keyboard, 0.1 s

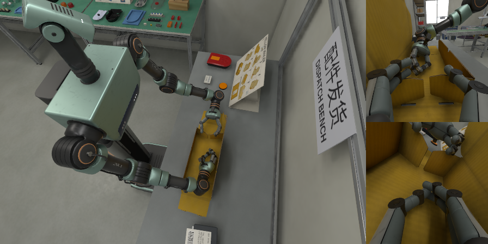R 70 1056 362, 28 34 90, 85 -52 -7, 0, tips 0 -1 142, 12 0 146, -12 4 147. L 65 987 458, -27 12 -96, -95 10 28, 63, tips 0 42 145, 12 -37 147, -12 -39 146. Base. Camera 1076, -8 88 47, 100 9 0

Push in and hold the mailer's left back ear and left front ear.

L> a1 f1 s1 x32 thumb 0 -7 -1 index 0 5 -1 middle 0 5 -1
